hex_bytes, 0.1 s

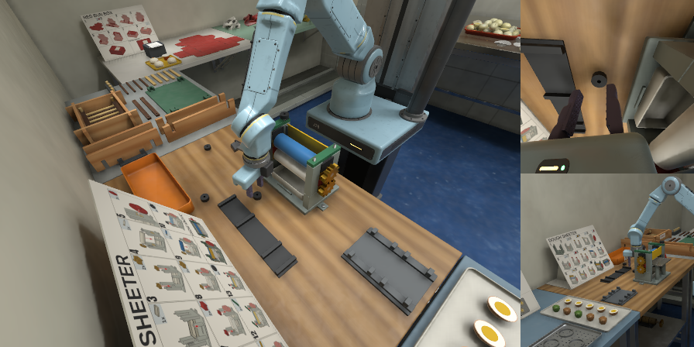R -35 490 455, 0 100 0, 59 0 81, 37. Base. Camera 539, -4 70 71, 100 6 0

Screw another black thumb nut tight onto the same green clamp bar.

7F47FB84E8008008007DD800800800
